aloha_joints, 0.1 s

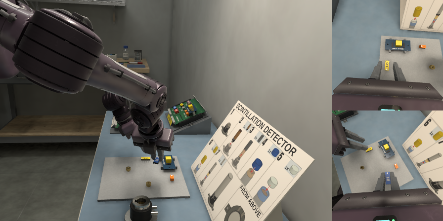R joints 67 58 -97 103 -36 -10 -108, 501 -163 917, 31 40 -86, 79 -61 0, 13. L joints 59 26 -95 91 -38 -46 -66, 514 10 869, 49 -15 -86, -29 -96 0, 31. Torso joints 844. Base. Camera 226 -865 1321, 37 87 -32, 93 -38 4
[1.026, 0.458, -1.657, 1.587, -0.663, -0.805, -1.151, 0.29, 1.174, 1.018, -1.689, 1.799, -0.626, -0.173, -1.887, 0.12, 0.844, 0.000, 0.000, 0.000]

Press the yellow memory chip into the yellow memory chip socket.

[1.027, 0.459, -1.657, 1.587, -0.663, -0.804, -1.151, 0.29, 1.174, 1.018, -1.689, 1.799, -0.626, -0.173, -1.887, 0.00, 0.844, 0.000, 0.000, 0.000]
